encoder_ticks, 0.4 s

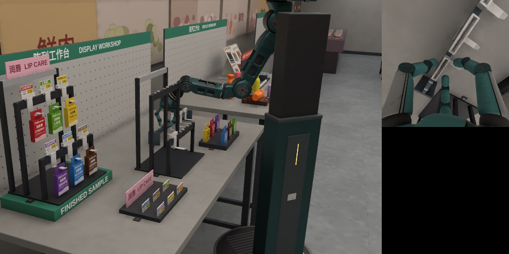R joints -70 18 82 -21 -57 -152, 291 453 70, 10 10 -99, -68 -72 -14, 39, tips 0 -27 152, 24 14 153, -24 14 152. Torso joints 803. Base. Camera -1509 1091 700, 87 -37 -32, -39 -92 3
1255,2256,2987,1814,1399,314,39,0,-27,152,24,14,153,-24,14,152,803,0,0,2048

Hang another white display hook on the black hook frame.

1252,2246,2987,1809,1408,321,20,0,-20,152,15,9,152,-17,9,151,803,0,0,2048
